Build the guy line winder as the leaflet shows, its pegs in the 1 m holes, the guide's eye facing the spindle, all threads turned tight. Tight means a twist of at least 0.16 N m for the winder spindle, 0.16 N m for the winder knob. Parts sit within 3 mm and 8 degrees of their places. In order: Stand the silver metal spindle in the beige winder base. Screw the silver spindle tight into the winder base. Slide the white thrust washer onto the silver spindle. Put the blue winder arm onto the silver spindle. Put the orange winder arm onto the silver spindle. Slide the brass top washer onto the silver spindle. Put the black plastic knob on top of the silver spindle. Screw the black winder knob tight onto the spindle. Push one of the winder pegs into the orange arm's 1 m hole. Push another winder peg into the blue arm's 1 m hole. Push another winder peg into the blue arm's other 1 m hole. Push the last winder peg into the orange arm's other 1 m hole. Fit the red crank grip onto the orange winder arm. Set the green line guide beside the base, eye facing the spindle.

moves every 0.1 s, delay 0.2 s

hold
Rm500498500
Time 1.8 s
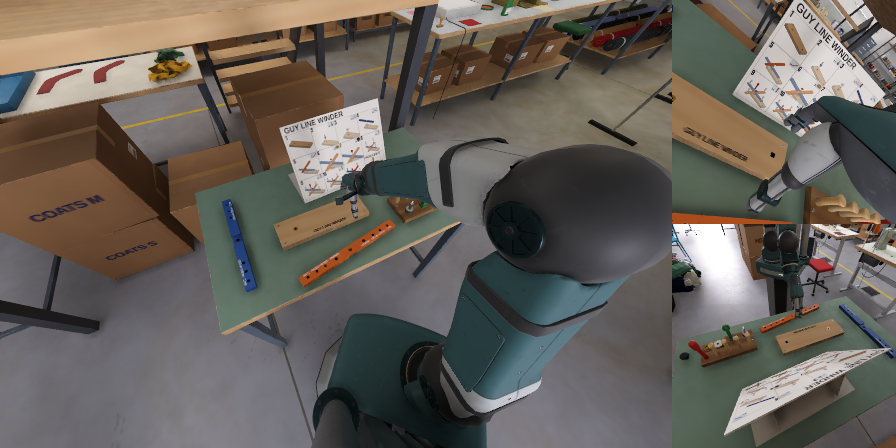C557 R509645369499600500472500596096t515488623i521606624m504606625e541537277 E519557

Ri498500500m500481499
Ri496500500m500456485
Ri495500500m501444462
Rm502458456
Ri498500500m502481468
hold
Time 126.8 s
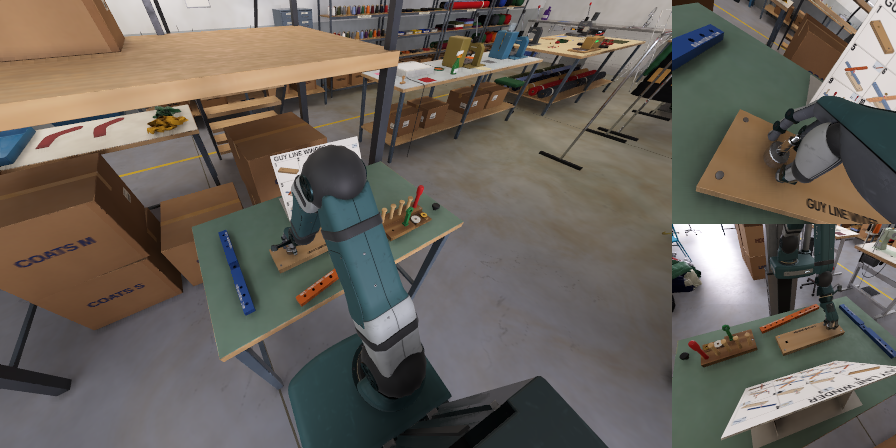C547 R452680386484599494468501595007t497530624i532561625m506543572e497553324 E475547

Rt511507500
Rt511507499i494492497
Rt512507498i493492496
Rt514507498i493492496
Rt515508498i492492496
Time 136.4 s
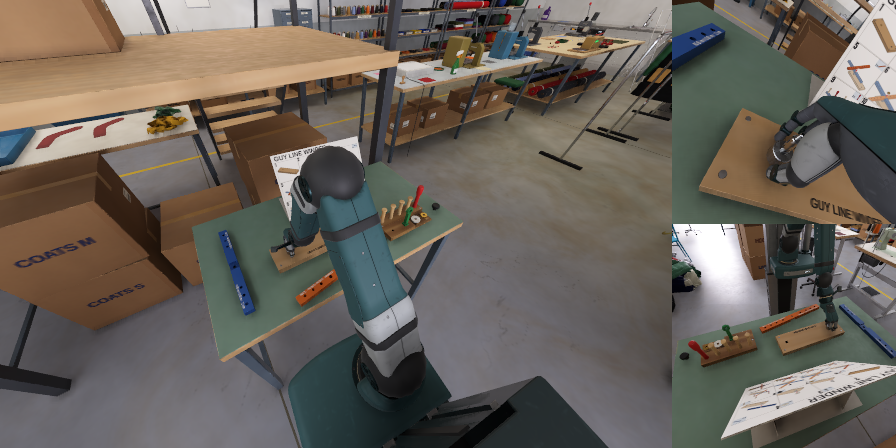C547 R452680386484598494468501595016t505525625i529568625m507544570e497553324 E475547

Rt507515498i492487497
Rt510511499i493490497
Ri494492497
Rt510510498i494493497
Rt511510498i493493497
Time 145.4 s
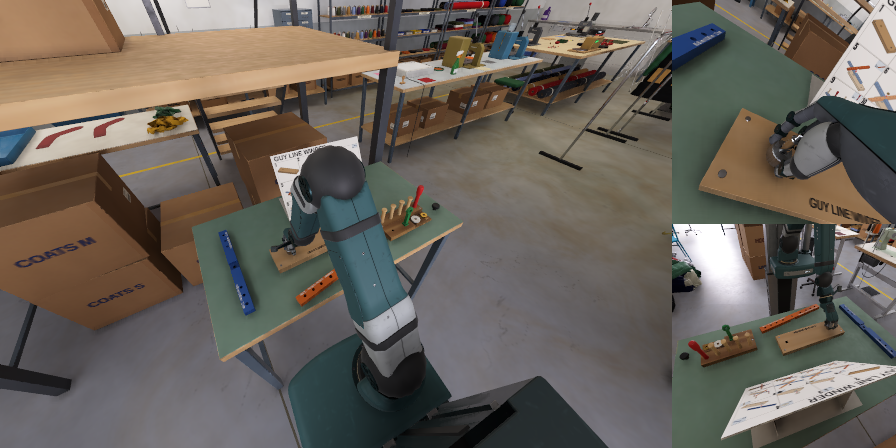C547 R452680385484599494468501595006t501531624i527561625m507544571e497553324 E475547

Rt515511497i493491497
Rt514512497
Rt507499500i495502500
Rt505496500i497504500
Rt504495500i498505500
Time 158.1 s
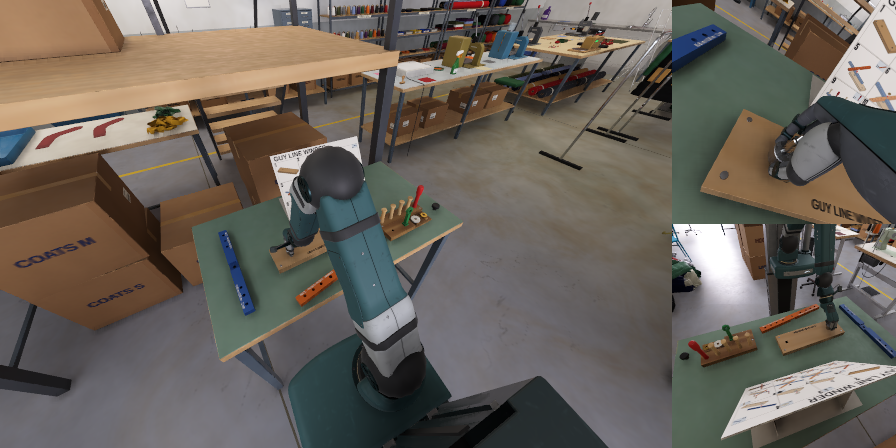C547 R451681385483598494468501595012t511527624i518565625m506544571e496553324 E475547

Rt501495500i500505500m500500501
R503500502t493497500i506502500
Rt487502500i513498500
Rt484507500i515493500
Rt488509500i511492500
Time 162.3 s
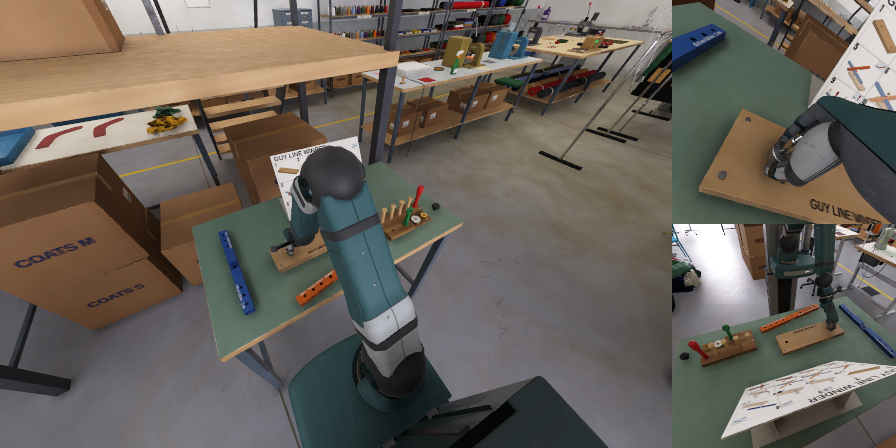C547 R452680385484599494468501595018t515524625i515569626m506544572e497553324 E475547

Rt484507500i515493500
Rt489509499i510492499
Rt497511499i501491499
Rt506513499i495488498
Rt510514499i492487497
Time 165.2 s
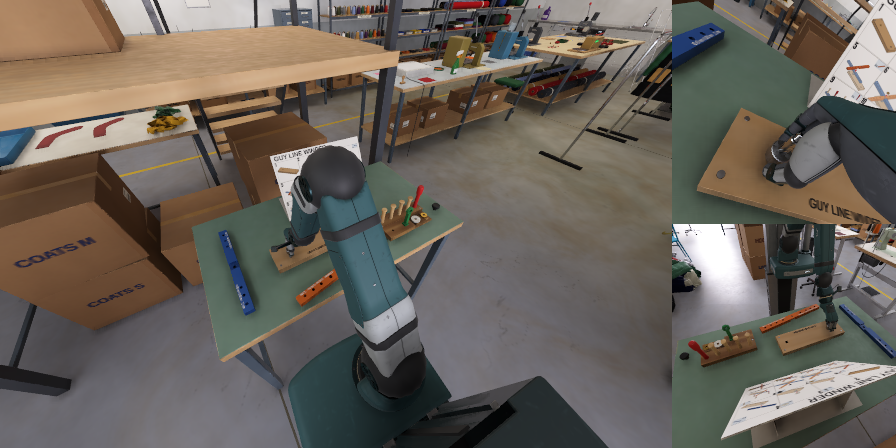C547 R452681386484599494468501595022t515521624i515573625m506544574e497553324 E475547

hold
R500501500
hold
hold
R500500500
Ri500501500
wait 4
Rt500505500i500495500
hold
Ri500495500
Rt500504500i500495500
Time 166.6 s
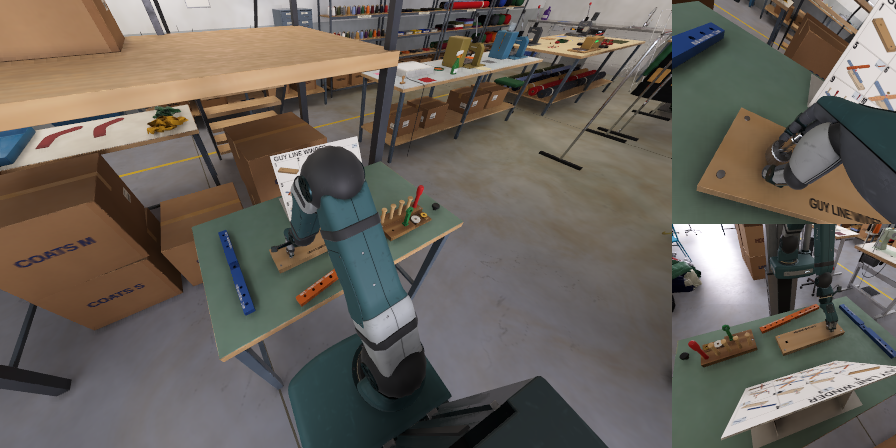C547 R452681386484599494468501595020t515522624i515572625m506544574e497554324 E475547

Rt500499500i500495500
Ri500495500
Rt500502499i500497499
R500501499t501507499i501494498m500500498
Rt501512498i502490497m500500497
R500501500t501512498i502488497
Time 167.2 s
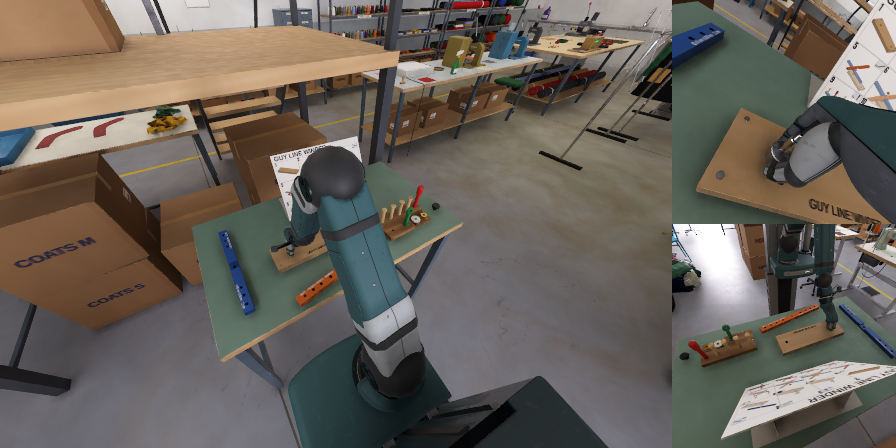C547 R452681386484599494468500595015t515525624i515566625m506544574e497554324 E475547

R499501500m500500497
R499502500m500500497
Rm500500497
R500501500i501489497m500500497
hold
Rm500500497
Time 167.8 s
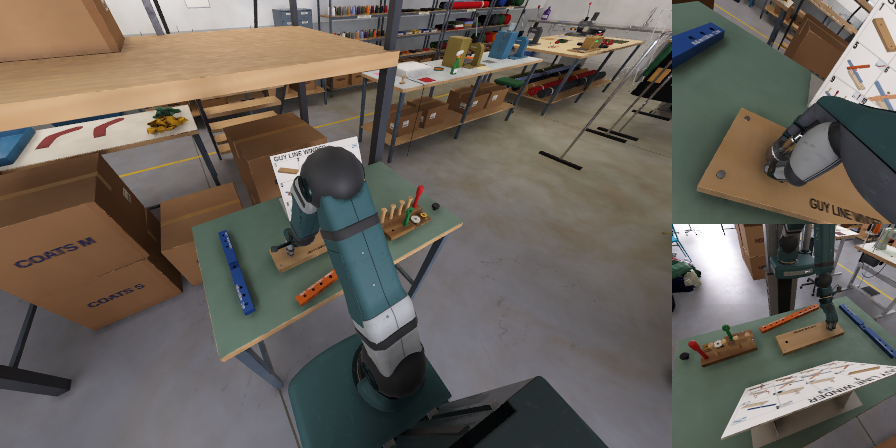C547 R452681386484599494468501595014t515526624i516566625m507544568e497554325 E475547

hold
R500502500m500500497
hold
hold
R500501500m500501498
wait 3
R500500500t500506499i500494499
Rt500499500i500499500
Rt500498500i500502500
Rt500496500i500504500
Rt500494500i500507500m500499503
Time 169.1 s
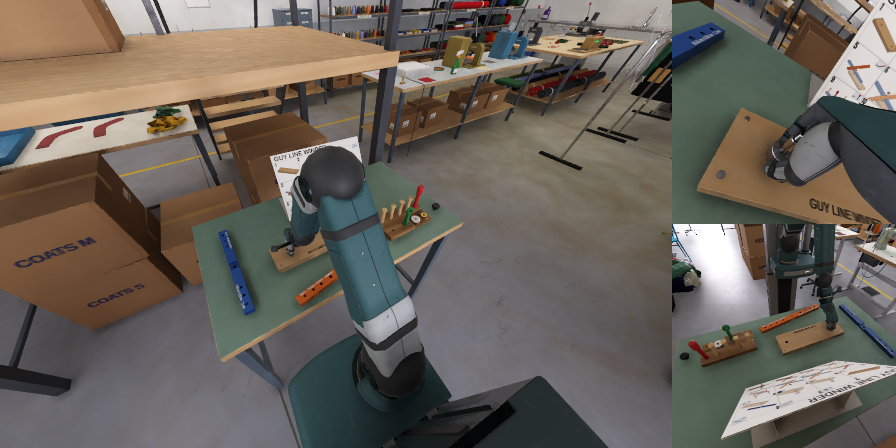C547 R452681386484599494468501595016t515525624i515567626m507545562e497554324 E475547

Rt500493500i500508500m500499506
Rt500495500i500508500m500500507
Rt500499500m500500506
Rt500501500m500500506
hold
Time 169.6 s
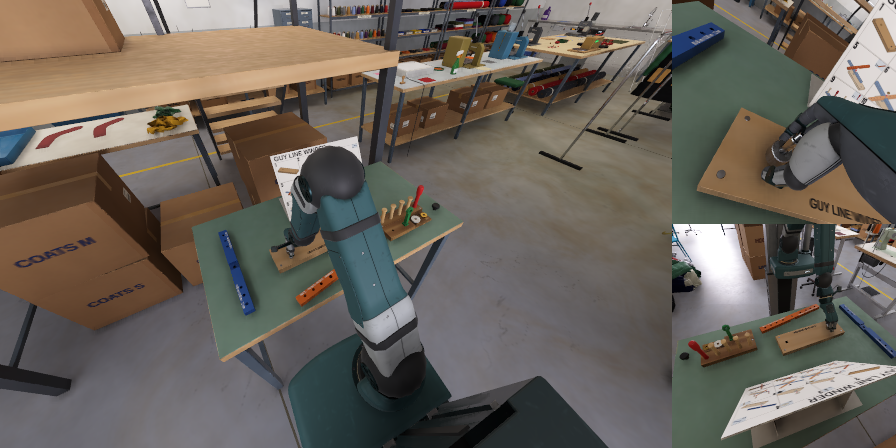C547 R452681386484599494468501595027t515518624i515575625m507544569e497554324 E475547

Rt500505500i500497500
Rt501509499i501492499m500500499
Rt501513498i501487498m500500497
R500499500t501508498
R500497500t499493501i499505501m500500502
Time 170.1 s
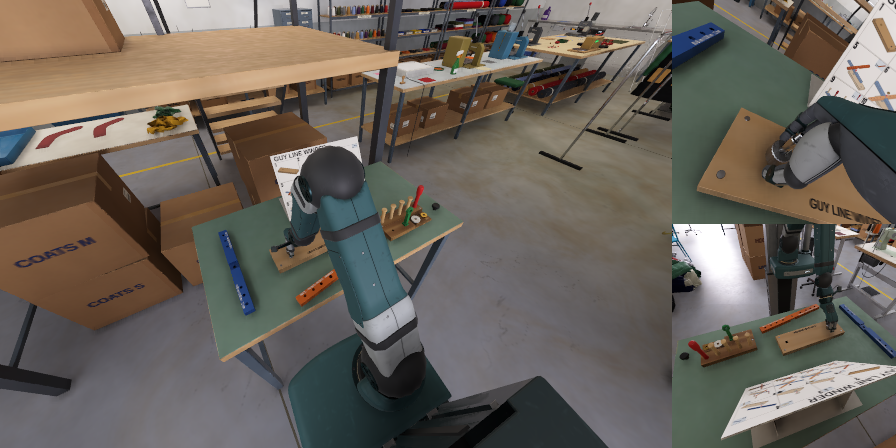C547 R452681386484599494468501595019t516524624i516572625m507544573e497554324 E475547

R500497501t500501500i500500501
R501498500t501512498i501490498m499500500
Rt502524493i503477493m500500497
Rt502524492i503478492
Rt502524492i503478492m500500497
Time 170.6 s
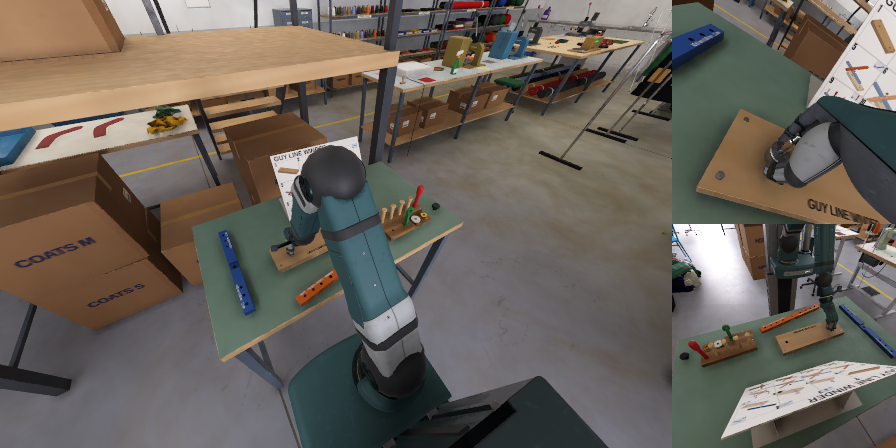C547 R453680386484599494468501595014t516527624i516567625m506544573e497553324 E475547

Rm500500497
Rm500500497
Rm500500497
hold
Rm500500497
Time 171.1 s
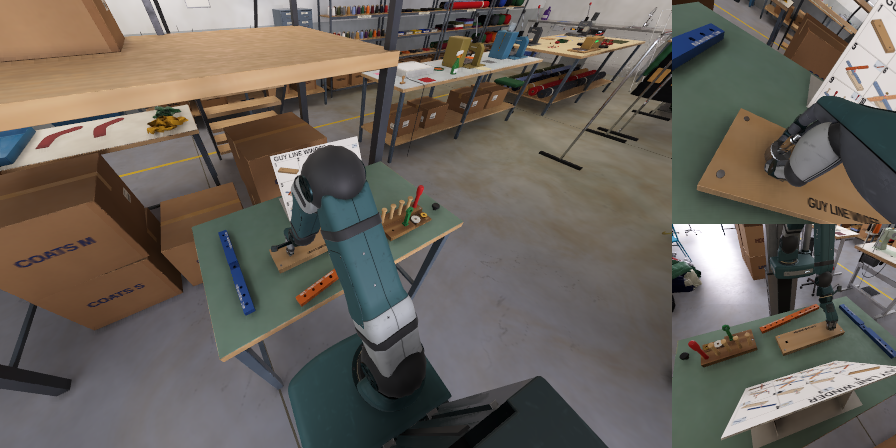C547 R453680386484599494468501595012t516528624i516566624m506544566e497553324 E475547

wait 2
R500499501500503503500m500501498
R501499501499506505500
R501500501499507506500
R501500501499508506500
R502500501499508507500
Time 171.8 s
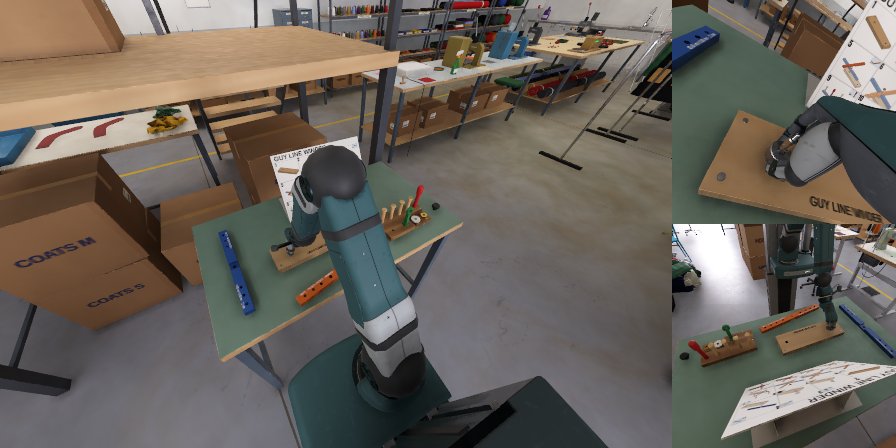C547 R452680386479598494474500597013t514527624i516566624m506545563e497553324 E475547

R502500501499508507500
R502500501499508507500
R503500501499508507500t506524492
R503500501500508508500
R503501500500508508500
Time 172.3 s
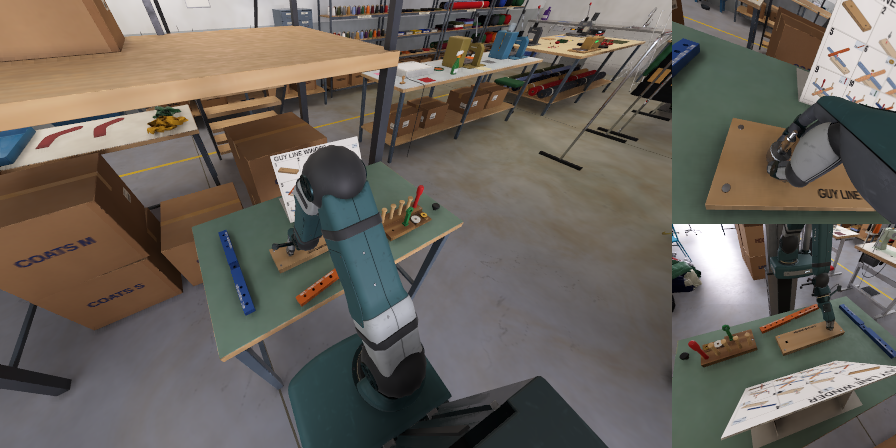C547 R452680385467594496488500599012t512528623i516566624m506545563e497553325 E475547

R503501501500508508500t509523492
R504500501500508508500
R504500501500507507500
R504500501500506506500t511522493
R503500501
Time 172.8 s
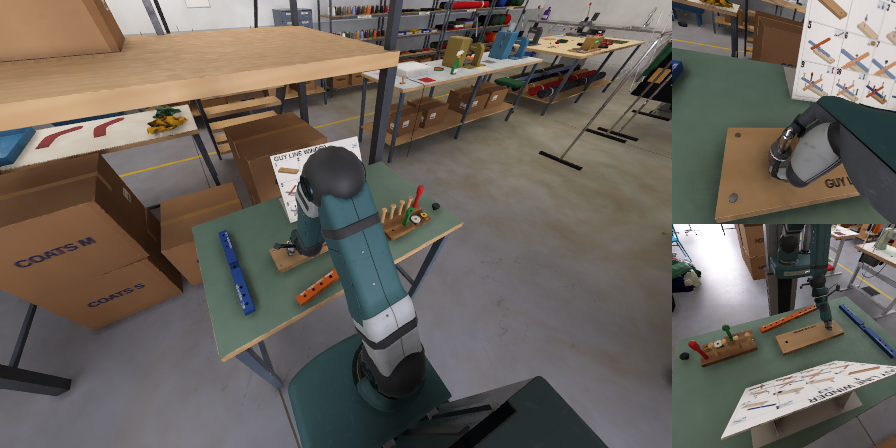C547 R452680385454589501502500600012t511529623i517566625m506545563e497554326 E475547

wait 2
Rt506512497i500488497
Rt499500500i500499500
Rt500498500i500502500
Rt500496500i501504500
hold
Ri500502500
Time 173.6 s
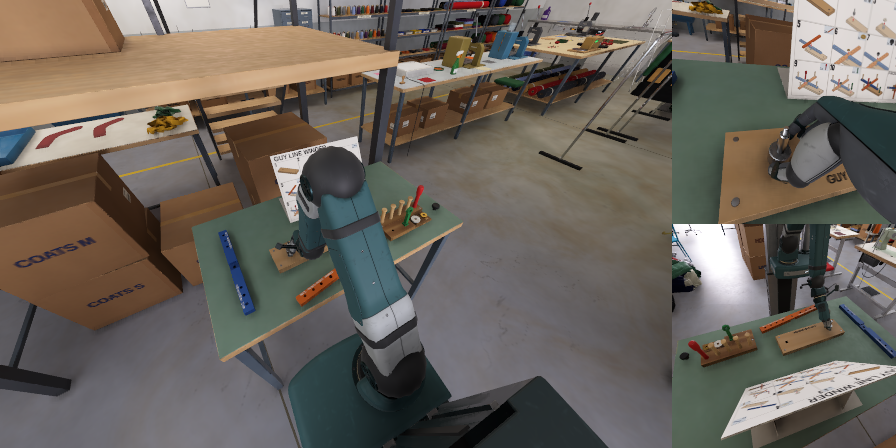C547 R453680385450587503506500600015t510526623i517568625m506545563e497555326 E475547

Rt501497500i500499500m500500502
Rt503497501i499500500m500499506
Rt503497501i498501500m500498507
Rt503498501i498502500m500499507
Rm500500506
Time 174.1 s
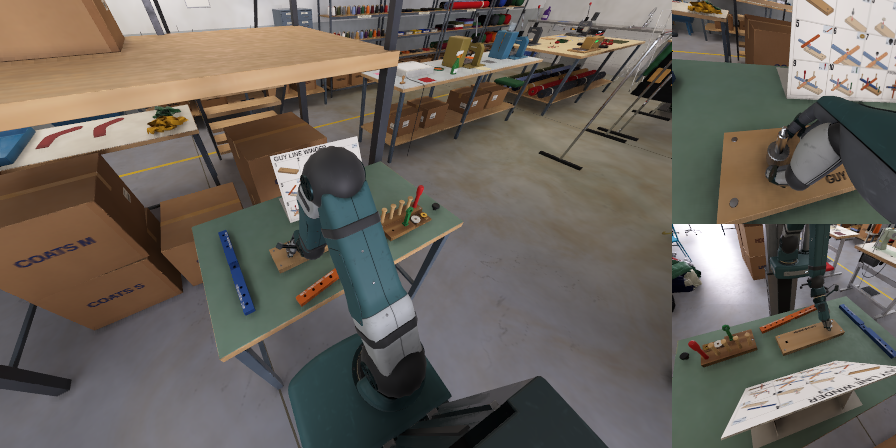C547 R453680386450587503506500600021t513521624i516571625m506544568e497555326 E475547

hold
Rt501500500i500501500
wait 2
Rt501505500i500496500
hold
Rt500505500
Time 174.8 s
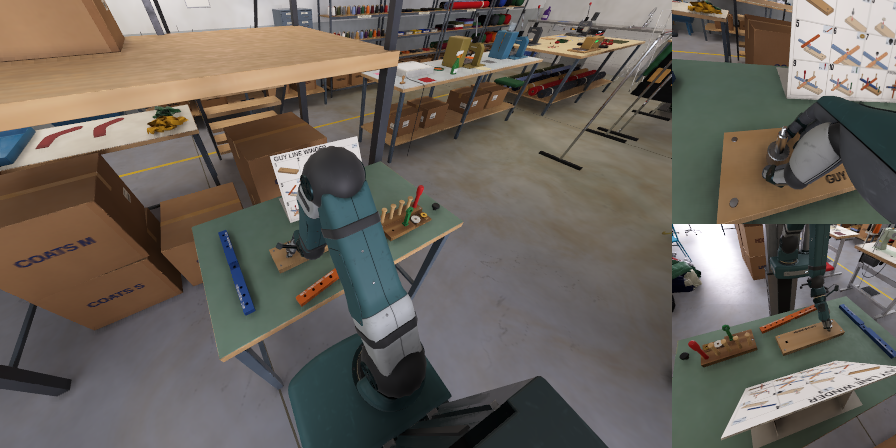C547 R453680386450587503506500600022t515521624i515572625m507544574e497555326 E475547

Rt500504500i500496500
Rt500499500i500496500
hold
Rt500506499i500496499
Rt501518495i502485495m500500498
Rt503529490i504475490m500500497
Rt503530489i505472489m500500497
Rm500500497
Rm500500497
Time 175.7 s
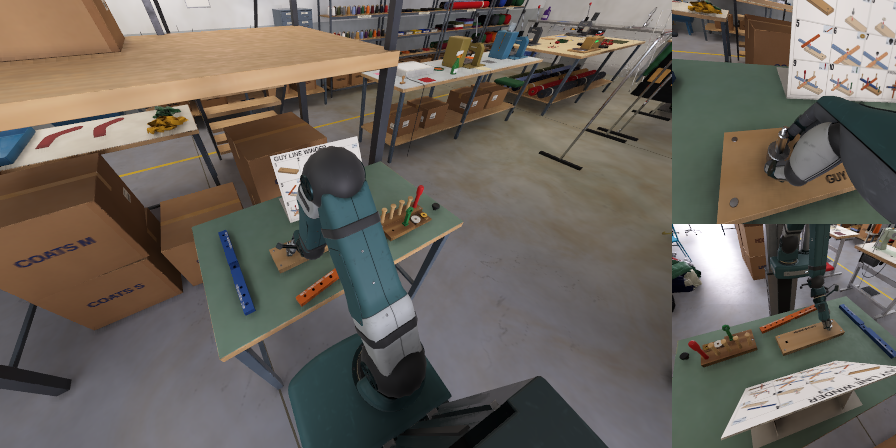C547 R453680386450587503506500600012t515527624i515566624m507544571e497555326 E475547

Rm500500497
Rm500500497
hold
Rm500500497
hold
R501500500500502502500m500500497
R501500500501504505500
R502501499501506507500
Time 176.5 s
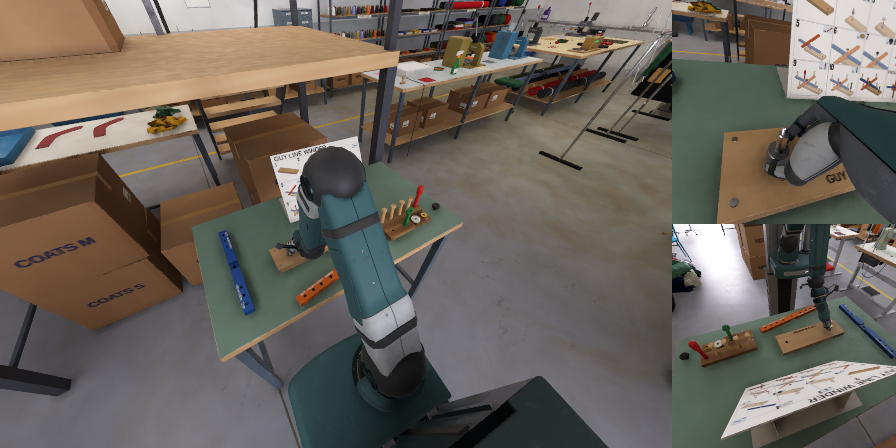C547 R453680386449586503507500600012t516527624i515566625m507544565e497555326 E475547

R502501499501506509500t503529489m500501499
R502501499502507509500
R502501499502506510500
R503501500502506510500
R503502500502506510500
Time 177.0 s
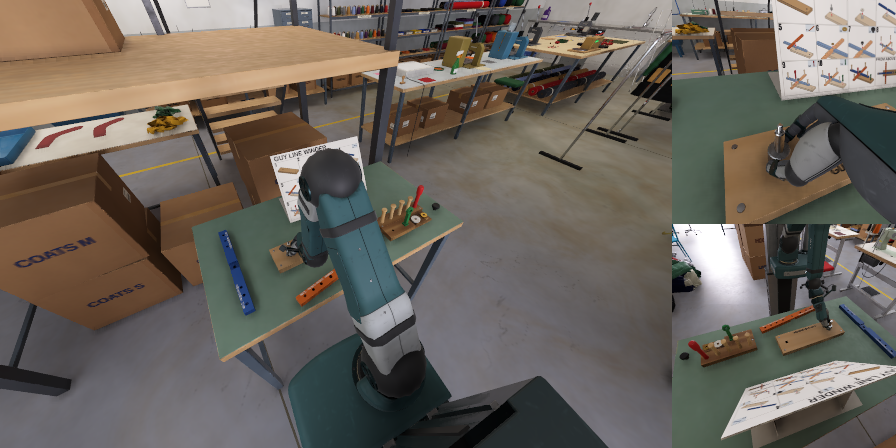C547 R453680385437577512518500598012t513529624i516566625m507545563e496557329 E475547

R503502500502506510500
R503502500503506510500
R503502500503505510500t507527490
R503502500502504509500
R503502500502503506500
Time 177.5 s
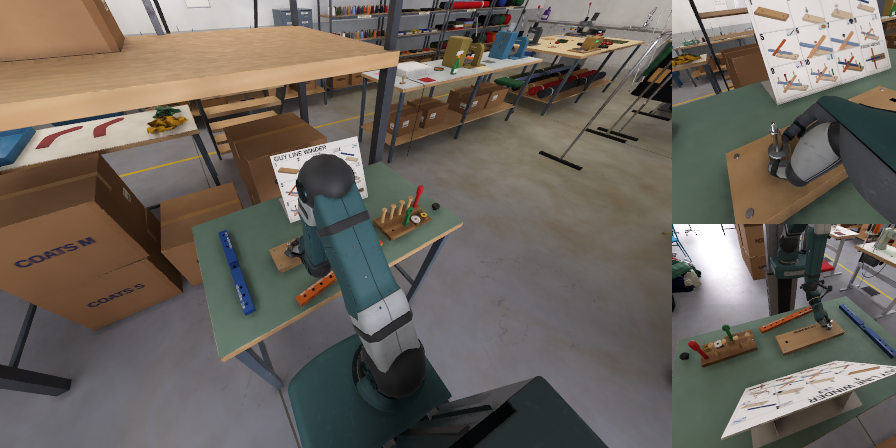C547 R453680385426564521527500596011t512529623i516567625m507545563e493562333 E475547

R503501501501502503500
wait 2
Rt504514496i502484495
Rt499500500i500500501
Rt500498500i500502500
Rt500496500i500504500
Rt501493500i500506499m500499503
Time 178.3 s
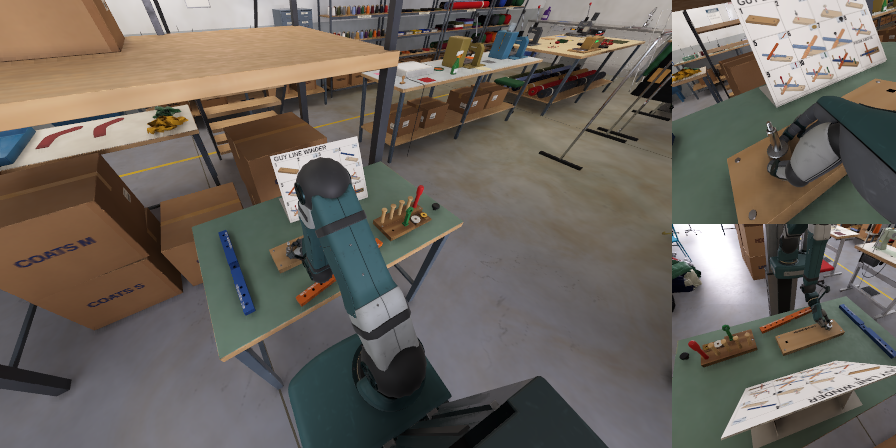C547 R453680385423559524530500596014t512528623i516569626m507545563e492564335 E475547

Rt502493501m500499506
Ri499502500m500500507
Rt501498500m500500506
Rt501500500m499500506
hold
